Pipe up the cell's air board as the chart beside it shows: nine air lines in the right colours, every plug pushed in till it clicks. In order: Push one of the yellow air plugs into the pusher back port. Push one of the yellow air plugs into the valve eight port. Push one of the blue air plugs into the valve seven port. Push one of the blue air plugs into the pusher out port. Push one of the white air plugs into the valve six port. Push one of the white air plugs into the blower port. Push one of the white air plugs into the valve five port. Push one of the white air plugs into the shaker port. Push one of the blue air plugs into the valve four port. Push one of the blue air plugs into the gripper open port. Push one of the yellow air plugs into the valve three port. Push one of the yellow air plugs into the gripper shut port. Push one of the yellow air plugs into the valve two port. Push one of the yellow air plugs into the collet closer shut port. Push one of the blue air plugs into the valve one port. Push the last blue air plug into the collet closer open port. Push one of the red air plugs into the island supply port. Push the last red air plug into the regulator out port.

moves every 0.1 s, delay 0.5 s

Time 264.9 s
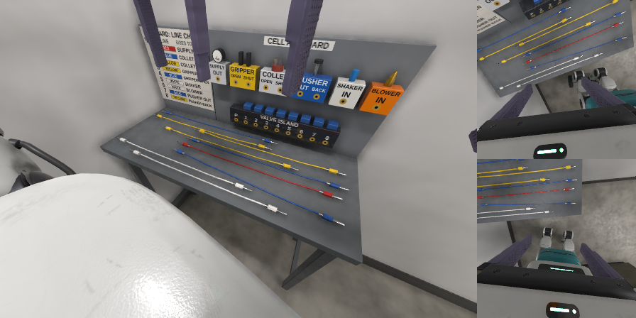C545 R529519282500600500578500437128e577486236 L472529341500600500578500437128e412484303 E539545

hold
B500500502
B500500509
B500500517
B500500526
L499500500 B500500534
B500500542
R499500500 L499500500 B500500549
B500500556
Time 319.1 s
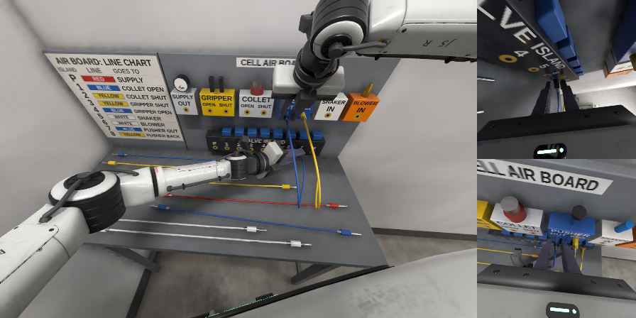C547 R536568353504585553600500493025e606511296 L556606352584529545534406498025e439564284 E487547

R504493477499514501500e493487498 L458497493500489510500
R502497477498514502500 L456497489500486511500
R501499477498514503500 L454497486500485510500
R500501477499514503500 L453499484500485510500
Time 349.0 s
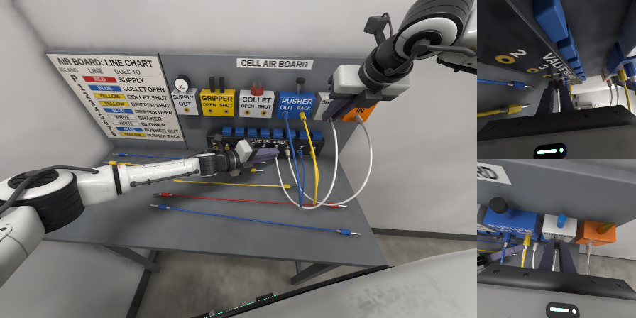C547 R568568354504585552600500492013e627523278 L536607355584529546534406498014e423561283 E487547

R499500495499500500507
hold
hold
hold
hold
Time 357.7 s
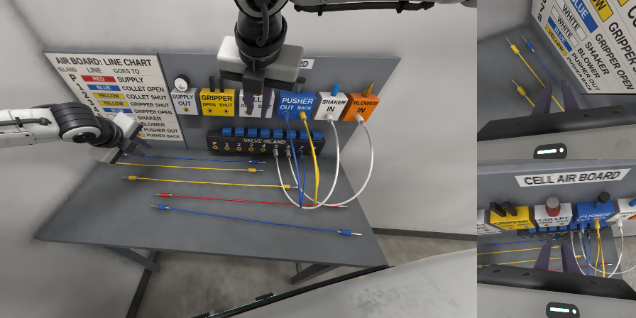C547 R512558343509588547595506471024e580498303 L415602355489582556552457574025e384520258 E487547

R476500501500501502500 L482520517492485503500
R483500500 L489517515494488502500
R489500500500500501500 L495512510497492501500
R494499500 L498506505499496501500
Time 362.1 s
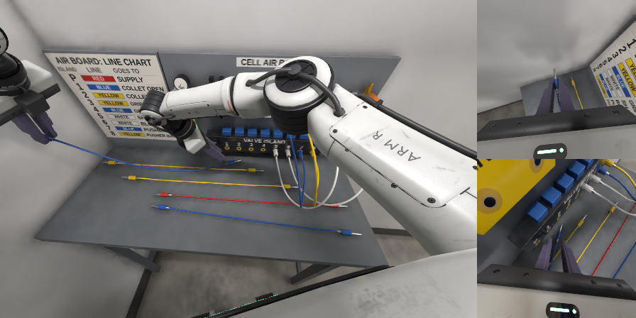C547 R486609353545585527542506409024e523530306 L381567328452585521526491596013e383505247 E487547

hold
hold
hold
hold
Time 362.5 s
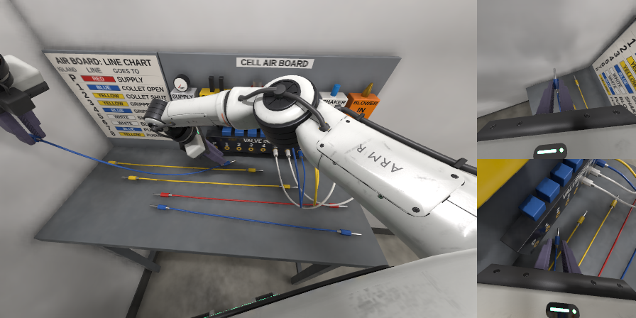C547 R486613353547584526538507408024e520535304 L380564325451585520528493596013e381504243 E487547

R505508503496500499500
R509515506493500498500
R507516505495500498500
R503512502
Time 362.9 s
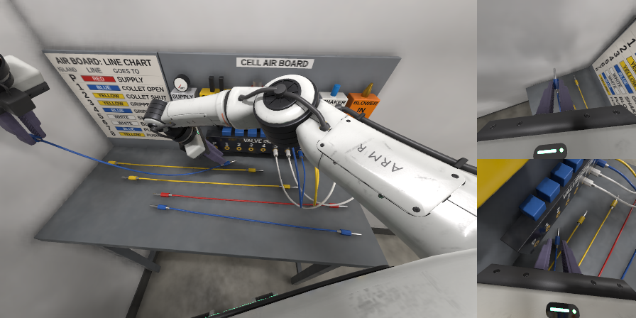C547 R486613353547584526538507408024e520535304 L380564325451585520528493596013e381504243 E487547

R501507500
hold
hold
hold
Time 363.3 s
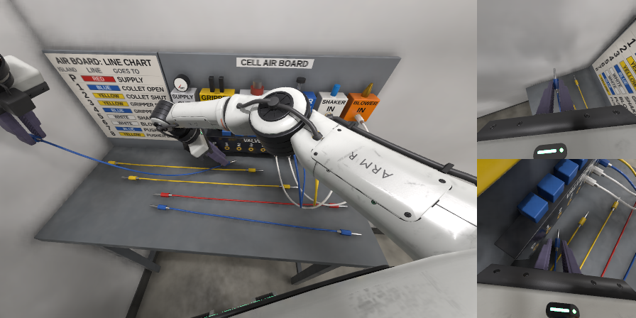C547 R489617355548585520538500407024e518539303 L380564325451585520528493596013e381504243 E487547

hold
hold
hold
hold
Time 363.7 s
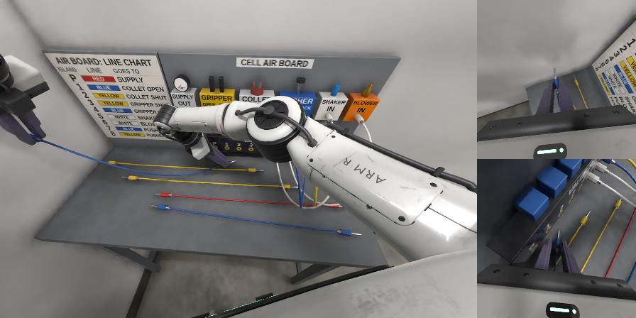C547 R489619355549585520538500408024e517542303 L380564325451585520528493596013e381504243 E487547

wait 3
R500503500503500503500
R500506500505500506500
R501504500504500505500
hold
hold
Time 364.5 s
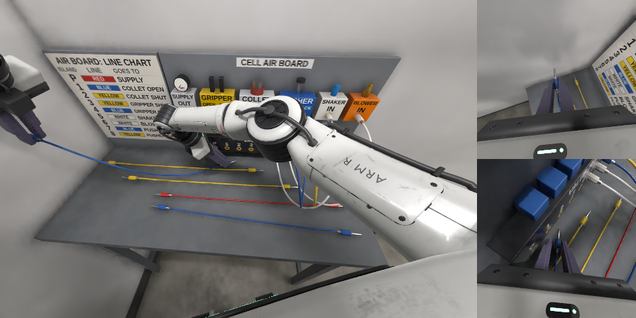C547 R489619355549585520538500408024e517542303 L380564325451585520528493596013e381504243 E487547

hold
hold
hold
R500501500500500500476
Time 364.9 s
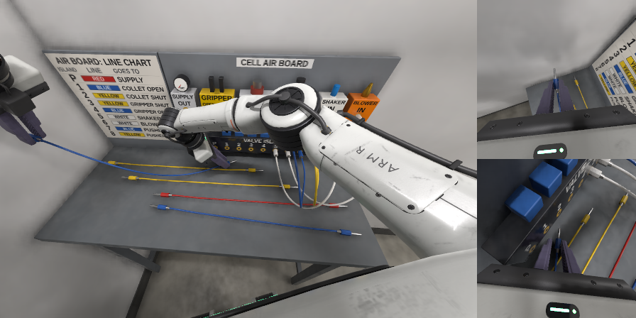C547 R489621355544586525538507408024e523538307 L380564325451585520528493596013e381504243 E487547

hold
hold
hold
hold
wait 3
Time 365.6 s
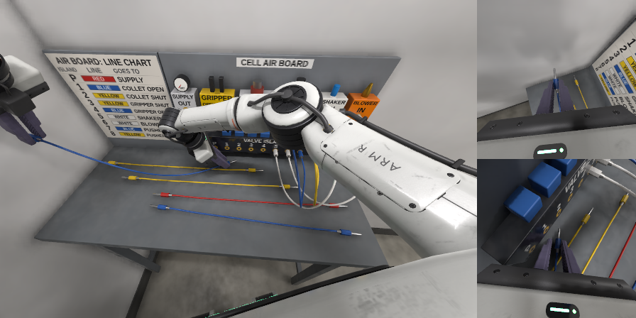C547 R489621355544586525538507408024e524538307 L380564325451585520528493596013e381504243 E487547

hold
R497495499 L498502499
R493488496499499500500 L497504498
R490475493499497501500 L496509498
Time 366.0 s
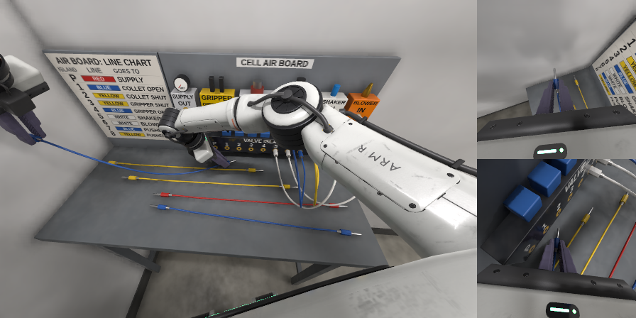C547 R489621355544586525538507408013e524538307 L380564325451585520528493596013e381504243 E487547

R489465492500494501500 L496514499500501500500
R491457492499489502500 L497518502
R494454491498485503500 L499521506501501500500
R497453492498484503500 L501521510501502500500
R498455492498483502500 L503519511501502500500
R499458493498482502500 L503516511501502499500
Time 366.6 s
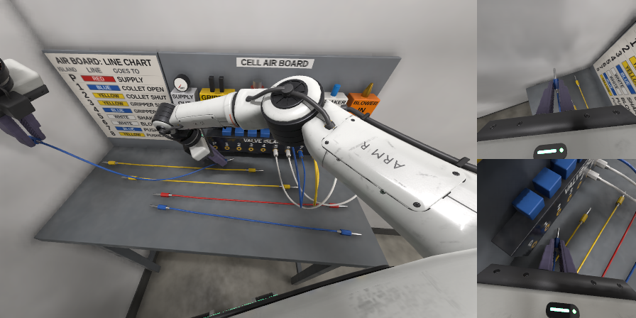C547 R487615353543587525540507409013e523535306 L379566324451585520528493596013e381505242 E487547

R500461494498482502500 L504514512502502499500
R500463494499482501500 L506513512502503499500e503502507
R500465494499482501500 L508512512502503499500
R500467495499482501500 L514512512504505498500
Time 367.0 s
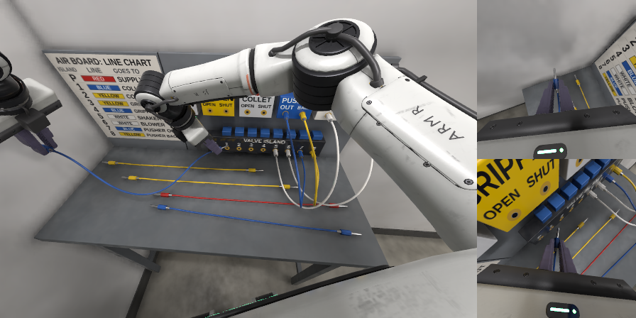C547 R483595350533589532558508419013e532519308 L379575327451584522530493595013e380509244 E487547

R500469496500483501500 L522513513506508497500
R500473496500485500500 L531512512508511496500
R500479497500487499500e510489495 L538512510509513494500e494506494
R500486498500491499500 L540511508509514493500e493506492
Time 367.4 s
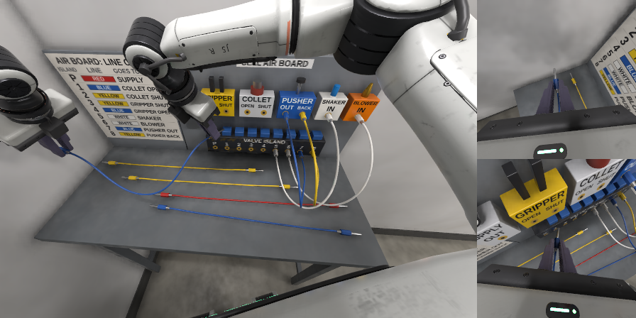C547 R483577347520590538578509438013e543507308 L380581332453584525533490594013e381511248 E487547

R500490499501494499500 L541509506509515492500e492509491
R499493500501495499500 L541508505509515491500e492510491
R499496500500496498500 L541508505508515491500
R500497500500497498500 L542507505508515491500
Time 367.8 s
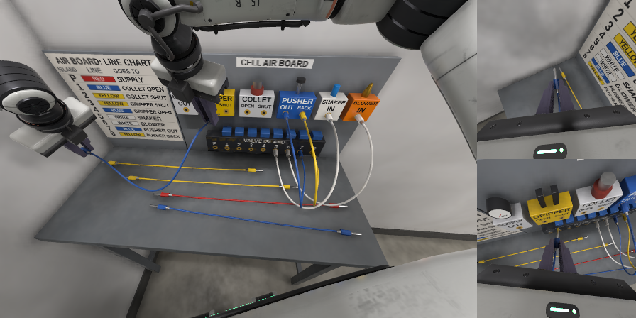C547 R483564345508590542591510461013e552501306 L390587337460584537543481589013e380513249 E487547

R500498500501498499500 L542507504508514490500
R500499500501498499500 L541506503507514490500e496511497
R500500501501498499500 L541505503506515490500e498508499
R500500501501498499500 L541506503506515490500
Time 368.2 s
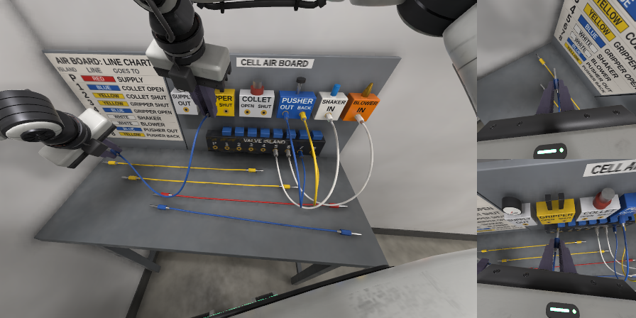C547 R483559344505590544596509472013e554498305 L408591340479581555558464574013e377517246 E487547

R500499500501498498500 L541507503506515489500
R499499500 L541506503505515489500
R499500501501499499500 L540506503504515489500
R500500501501498499500 L541506503504515489500e506505513
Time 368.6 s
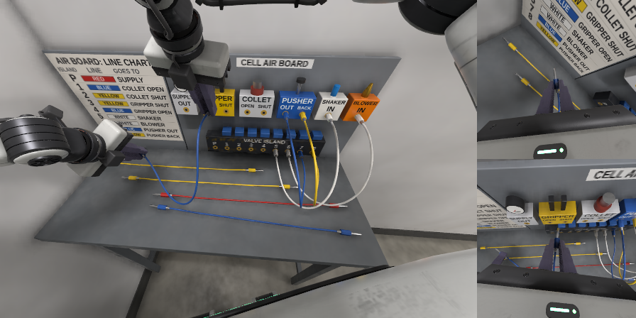C547 R483558344505589544597507476013e554498305 L427594342504575566565448555013e375522244 E487547

R500500500501498498500 L541506503503515489500
R500499500501498498500 L541506502502515488500
R499500501501498499500 L541506503502514488500
R500500501501498499500 L541505504502514489500e532483536
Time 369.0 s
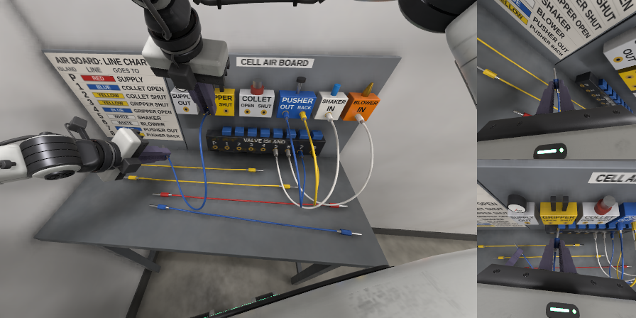C547 R483557344506589546598505478013e553497305 L445597343531566568566434535013e375528246 E487547

R500501501501498499500 L543505503502515489500e532495534
R499501501501498499500 L547506501501514489500e528513530
R498502501501498499500 L550507500500513489500e523527525
R497503502500497499500 L553507500500511490500e524531523
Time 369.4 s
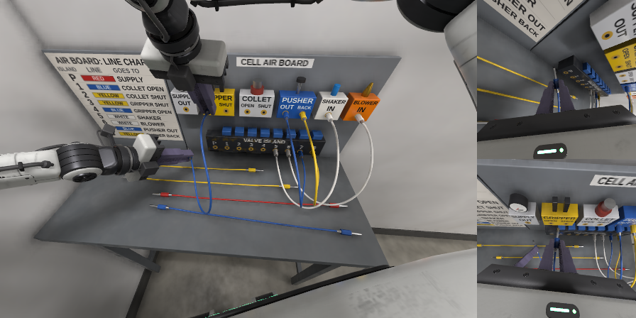C547 R483557344507588547598503481013e553497304 L463600344557556561559421517013e380527255 E487547

R496506503500496499500 L553508499500508492500
R496508504500496500500 L551507499500505495500
R495510503500497500500 L548506498500502496500
R497514503500498500500 L541505498500501498500
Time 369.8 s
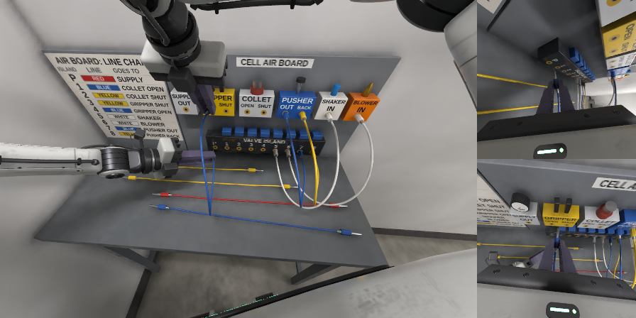C547 R482557345506587549599501484013e553497304 L483603346577543547547412503013e394525270 E487547

R498517503 L533504498500500499500
R499515502500499501500 L524502499
R499511501 L515502499
R500506501 L506501499
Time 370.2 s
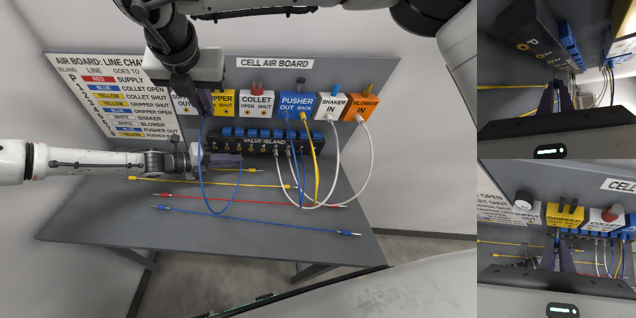C547 R481560346505587550599500490013e552499305 L506606345587533535536407498013e406537279 E487547

R500502500
hold
hold
R498500504501500499500 L501497504
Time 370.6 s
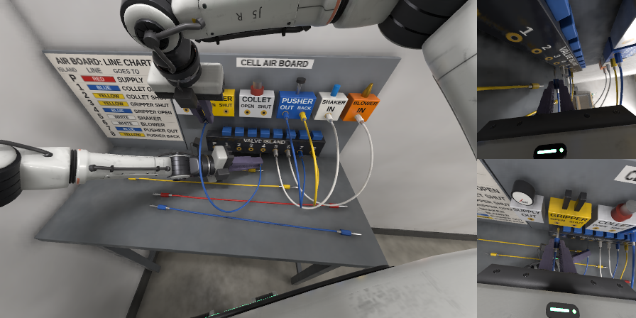C547 R480567347504587550600500492013e552502307 L521608344589531534534406497013e413545282 E487547

R497500507 L502495507499501500500
R498500508 L502497508
R499500508500499500500 L501499508
R500500508 L501500508
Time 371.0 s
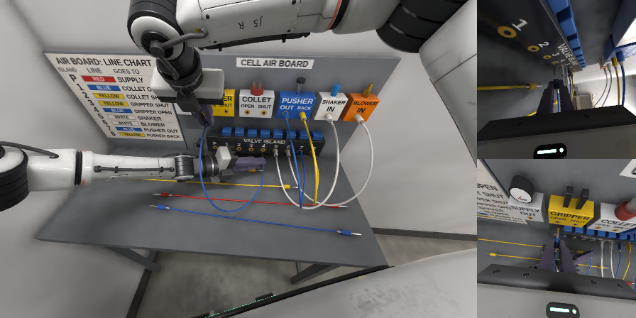C547 R480568347503587550600501492013e552502307 L523608344588531535534406497013e414546283 E487547

R501500509 L500500509
R501500506 L500500506
hold
hold
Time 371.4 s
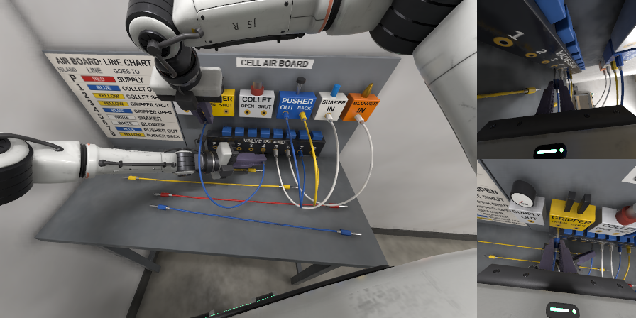C547 R479568350504586550600500492013e550503307 L524607347589532533534406498013e417543284 E487547

hold
R500500507 L500500507
R501500514 L501500514
R501500518 L501500519
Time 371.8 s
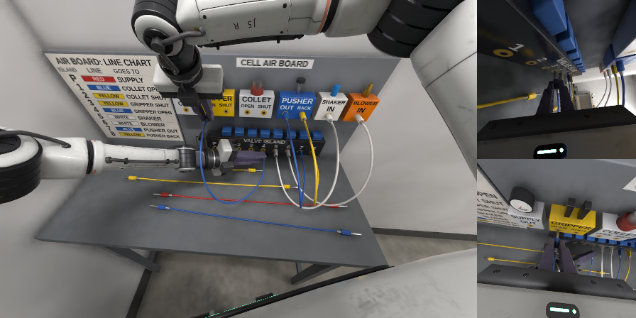C547 R479568353504586550600500493013e550504308 L524607350589532534534406498013e420542285 E487547

R502500520 L501500520
R501500519 L500500520
R501500519 L500500519e505506501
R501500516 L500500515
R501500511 L500500513
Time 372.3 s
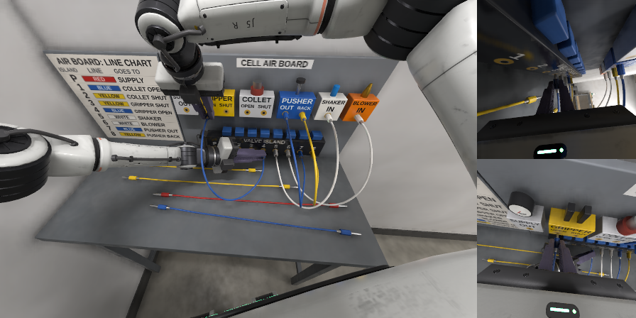C547 R479568357504587549600499493013e550505308 L524607353589531533534406498013e422542286 E487547

R500500504 L499500507
R500500498 L499500501
R500500496 L499500499
hold
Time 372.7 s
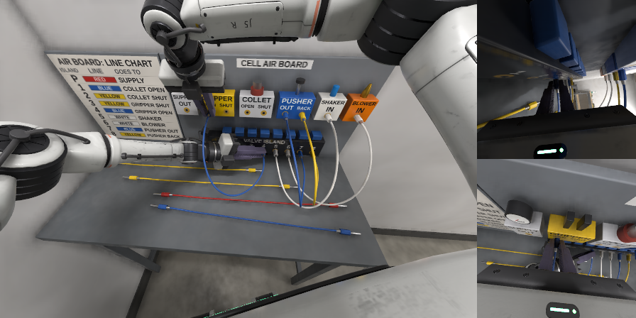C547 R479569360504588548600499493013e549506310 L525607356590532531534406498013e427543288 E487547

hold
hold
hold
R500499497499500500515 L499500500500499500514
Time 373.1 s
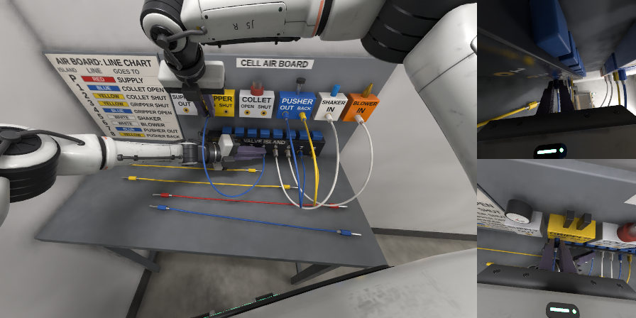C547 R479568359504586550600500493013e550505308 L524607355589532533534406498013e424543286 E487547

R500499496499500500511 L499500500500499500511
hold
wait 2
R500500499
hold
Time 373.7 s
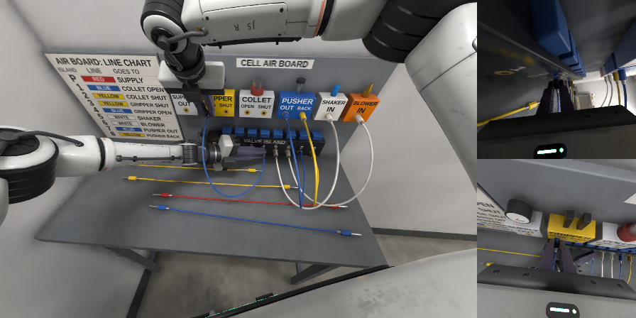C547 R479568359503586551600500493013e550505308 L524607355589531534534406498013e424543286 E487547

hold
hold
R500492496 L492497498499503500500
R499483492 L485494496498505500500
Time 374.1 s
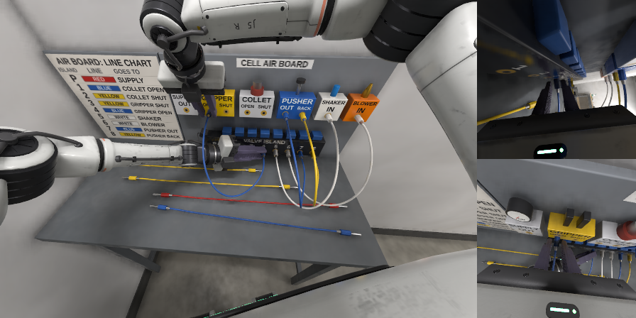C547 R479568358503586550600500493024e550505309 L524607355589531534534406498024e423544286 E487547

R499479490 L482493496498505500500e493492499
R499482490 L484494496499505500500e492496498
R499490495 L489497497499503500500
hold
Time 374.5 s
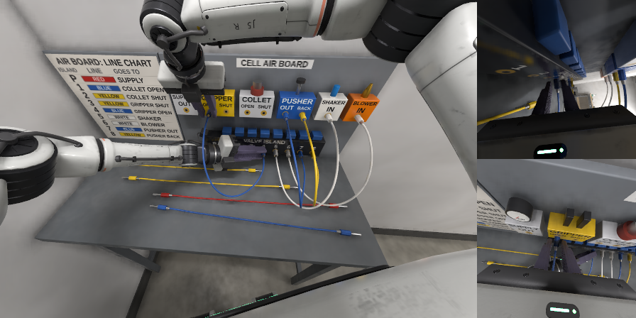C547 R479568358504587550600500493024e550505308 L524607355589531534534406498024e423544286 E487547

R500500500
hold
R501500500 L501500500
R502500499500501500500 L503500499500501500500 B501500502
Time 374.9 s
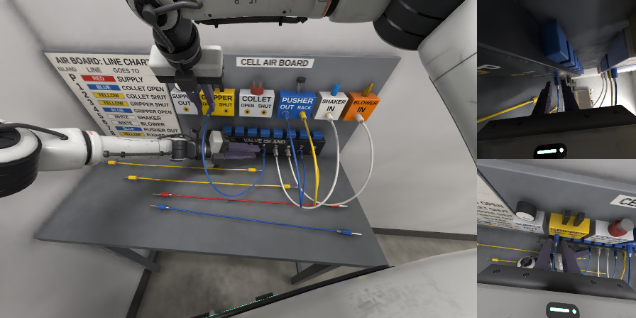C547 R479560354503587550600500493024e551501306 L517604354591532527534406498024e420539285 E487547

R504500499 L504500498 B502500505
R505500498 L504500497500501500500 B503500508
R506500497500501500500 L506500496500501500500 B504500511
R509500496500502500500 L509500494500502500500 B506500514
R512500496500502500500 L512500493500502500500 B507500517
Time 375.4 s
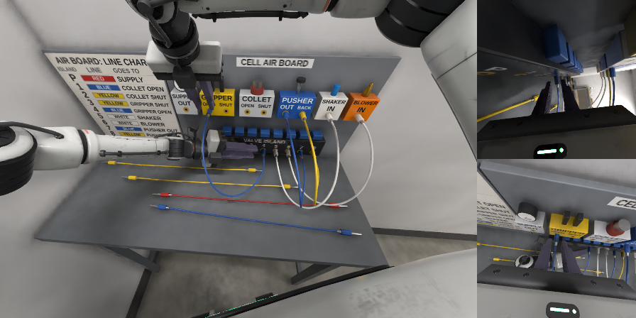C547 R479559354504587550600500493024e550501306 L516604353591532526534406498024e420539285 E487547

R514500495500503500500 L514500492500502500500 B507500519
R516500494500503500500 L516500490500503500500 B507500520
R519500494500503499500 L519500489500504500500 B508500521
R521501495500504499500 L520500490500504500500 B508500522
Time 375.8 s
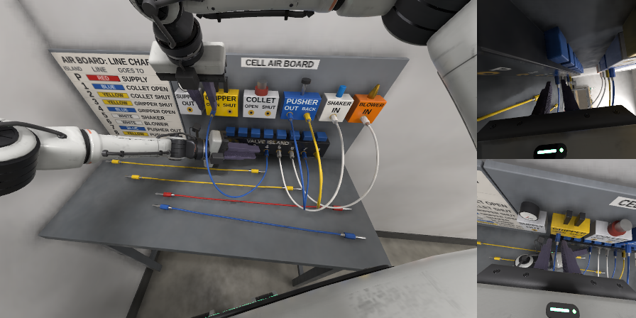C547 R481559353504586550600500492024e552500306 L518604352591532524534406497024e421539286 E487547

R521501495499504500500e515494497 L520500490500504500500 B508500522
R521500494499504500500e516495497 L520500489500504500500 B508501521
R521499494500505500500 L521500488500504500500 B508501519
R520500495500504500500 L519500490500504500500 B507500517
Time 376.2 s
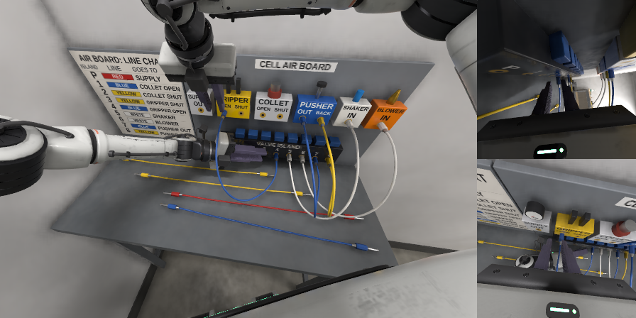C547 R487559351506586550599500488024e558499306 L524604348592532521534406496024e424539286 E487547

R519500495500504500500 L518500491500504500500 B506500515
R518500495500504500500 L517500491500503500500 B504500513
R514500496500503500500 L514500492500503500500 B503500510
R511500498500502500500 L511500494 B502500507
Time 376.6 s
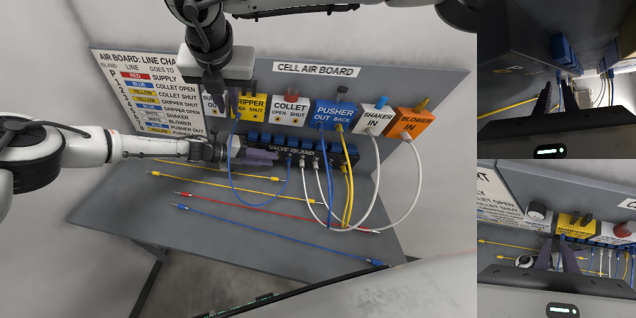C547 R496560348509586549598500482024e565498305 L533604344593532515534406494024e429539288 E487547

R510500499499502499500 L509500497500502500500
R508500499499502499500 L507500498
R506500500 L505500498500501500500
R503500500 L503500498
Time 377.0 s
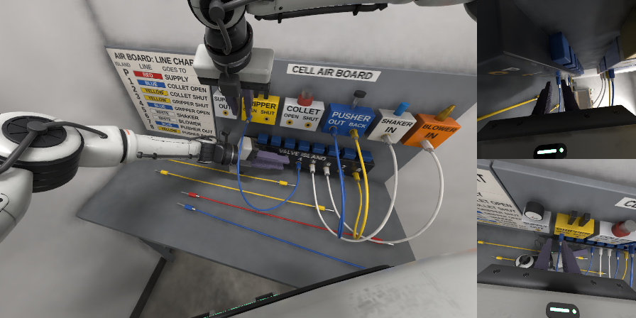C547 R505560346512586549597500476024e571497304 L541604339594532510533406492024e434540288 E487547

R501500500
L500500500
hold
hold
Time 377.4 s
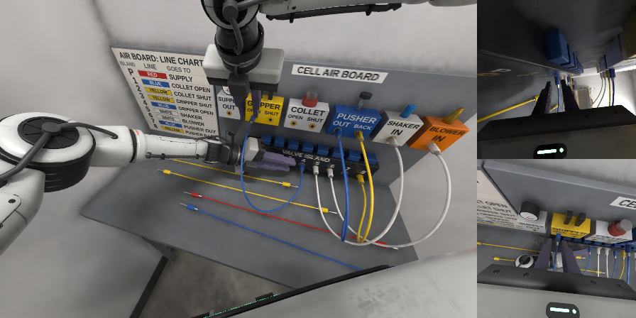C547 R509560345514586548596499473024e574497304 L546604337594532507533406491024e438540289 E487547

L491501503
R499500499 L480502506500499499500
R498499499500501500500 L467503511501498499500
R497499499500502500500 L457503512
R497499499500502500500 L451501512501497502500e467498494
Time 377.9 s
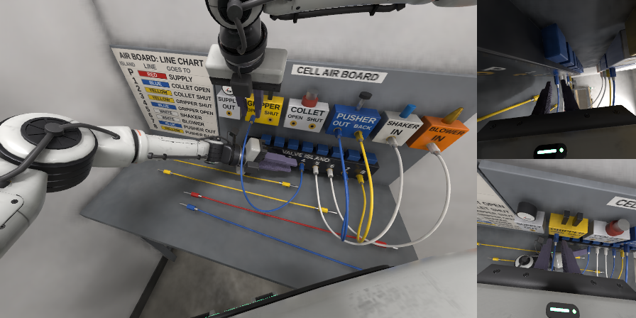C547 R510560345514587548596499473024e575497303 L546604337594532506533406491024e438541289 E487547

R496499498500502500500 L451500511501494505500
R495499497500502500500 L455498510502490508500
R495499498500502501500 L458497508503487510500
R496498498499503501500 L460497507502486510500
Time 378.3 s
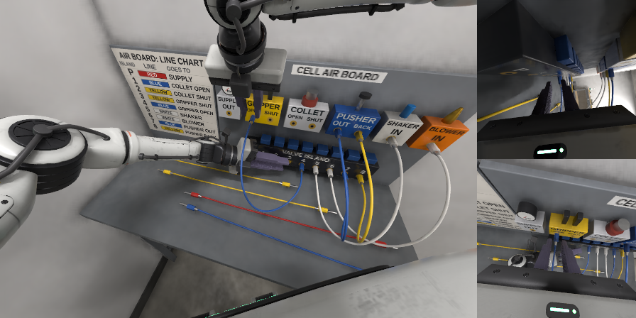C547 R510559345515587548596499472024e575497303 L538605340595531508532406491024e433541288 E487547

R495498497499503501500 L462498508502485510500
R493499497499503501500 L462498509502485511500
R493499497499504501500 L462498509501485510500
R494499497499504501500 L462499509500485510500
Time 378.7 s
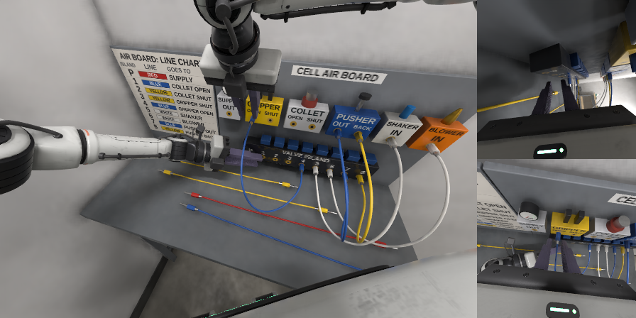C547 R508559344516587547595499469024e572497304 L517606345591538518539408492024e418537284 E487547

R494499497499503501500 L463499509500485510500
R494499497498503502500 L463499509499485510500
R494500497498503502500 L462499508499485510500
R494500498498503502500 L462499509499485511500
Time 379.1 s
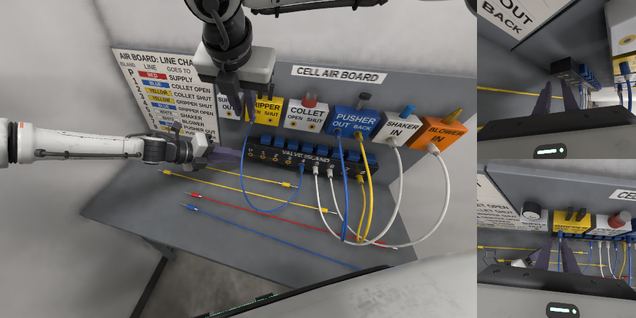C547 R506559343517587546594500465024e569496304 L500604348577550539554416500024e405527278 E487547

R494500497498502503500 L462498509498485511500e502484495
R495500497497502503500 L462498509498484510500e500489495
R496500498497502503500 L462499509497484510500e499494497
R495500498498502503500 L461499509497485510500e499497498
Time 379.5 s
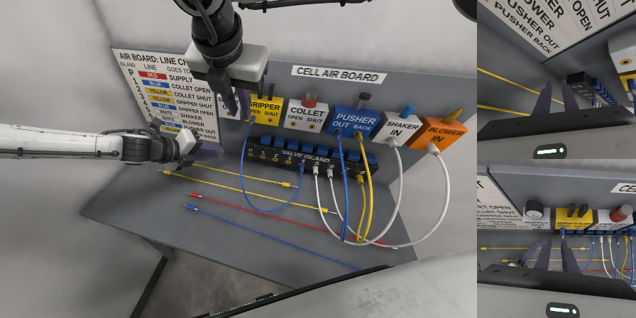C547 R503558342517589543592502460024e566496304 L483604352558560555565425514024e399520272 E487547

R495500498498502503500 L461499509496485510500e498502499
R496501498497502503500 L462498509496485510500e498507501
R496501499497501503500 L462499508495485510500e499509503
R496501498497501503500 L462500508495485510500e503509506
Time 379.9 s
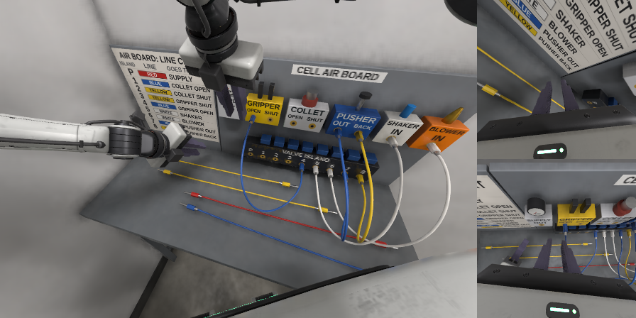C547 R500558340515591539590504456024e564496304 L466602356534569564570436532024e398513270 E487547

R496500498497502503500 L463500508494485509500
R496500499498502503500 L466502507494485509500
R496501499498501503500 L467502508494485509500e516505513
R497501498498501503500 L470505507492485508500e516512514
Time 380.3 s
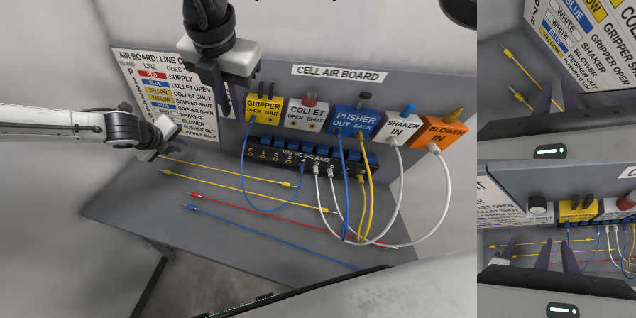C547 R498558339512593535588506453024e564497305 L448602360507576565569449551024e397514269 E487547

R497501498 L474508505491486508500e520514516
R497501499499500502500 L478511504491486508500
R498500499498500502500 L482513503490486507500
R499500499 L487515502490487506500
